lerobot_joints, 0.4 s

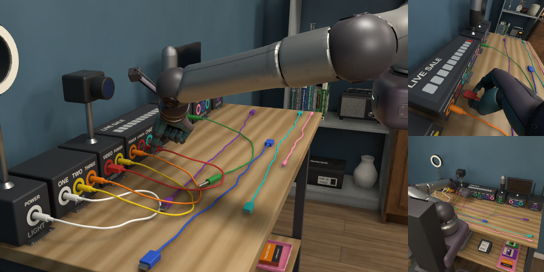R joints -68 93 -74 79 46 50 112, 627 139 849, 46 -3 -89, -4 -100 1, 6, tips 17 32 124, 15 62 126, 7 45 62, -10 42 56, -22 42 51. Torso joints 727. Base. Camera 184 998 1196, 33 -89 -32, -94 -35 0
{"j1.pos": -68.0, "j2.pos": 93.3, "j3.pos": -74.3, "j4.pos": 79.1, "j5.pos": 45.6, "j6.pos": 50.0, "j7.pos": 112.2, "grip.pos": 7, "thumb_x.pos": 16.7, "thumb_y.pos": 31.9, "thumb_z.pos": 124.5, "index_x.pos": 15.4, "index_y.pos": 61.6, "index_z.pos": 125.8, "middle_x.pos": 6.5, "middle_y.pos": 45.0, "middle_z.pos": 62.3, "ring_x.pos": -9.8, "ring_y.pos": 42.4, "ring_z.pos": 56.1, "little_x.pos": -22.1, "little_y.pos": 42.3, "little_z.pos": 51.2, "t1.pos": 726.8, "forward.pos": 0.0, "left.pos": 0.0, "turn_left.pos": 0.0}

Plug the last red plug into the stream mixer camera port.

{"j1.pos": -66.7, "j2.pos": 94.0, "j3.pos": -74.9, "j4.pos": 76.5, "j5.pos": 44.9, "j6.pos": 51.4, "j7.pos": 113.5, "grip.pos": 0, "thumb_x.pos": 17.5, "thumb_y.pos": 44.8, "thumb_z.pos": 120.5, "index_x.pos": 17.4, "index_y.pos": 48.9, "index_z.pos": 121.6, "middle_x.pos": 6.5, "middle_y.pos": 45.0, "middle_z.pos": 62.2, "ring_x.pos": -9.9, "ring_y.pos": 41.8, "ring_z.pos": 56.7, "little_x.pos": -21.8, "little_y.pos": 42.3, "little_z.pos": 51.2, "t1.pos": 726.8, "forward.pos": 0.0, "left.pos": 0.0, "turn_left.pos": 0.0}
